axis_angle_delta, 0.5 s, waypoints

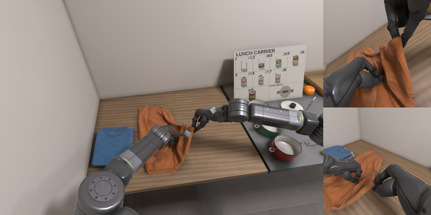R 600 5 119, -3 47 -88, 100 6 0, 0, tips 14 39 125, 22 47 125, 7 48 126, -10 43 56, -22 42 51. L 618 105 42, -3 -17 -98, -94 34 -3, 0, tips 14 -41 125, 22 -45 124, 7 -53 126, -10 -43 56, -22 -42 51. Base. Camera 137 284 764, 69 -20 -69, -32 -95 -4

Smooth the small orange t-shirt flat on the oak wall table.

right position: 0.0 0.0 0.0; rotation: -0.64 0.76 0.08 0.4; thumb: 0.3 2.5 -1.0; index: -0.2 -1.0 -0.4; middle: -0.3 -1.0 -0.6; ring: 0.0 0.0 0.0; little: 0.0 0.0 0.0
left position: 0.0 -0.3 -0.8; rotation: 0.77 -0.18 -0.61 0.3; thumb: 0.3 -2.3 -0.9; index: -0.2 0.6 -0.2; middle: -0.2 1.1 -0.6; ring: 0.0 0.0 0.0; little: 0.1 0.1 0.2
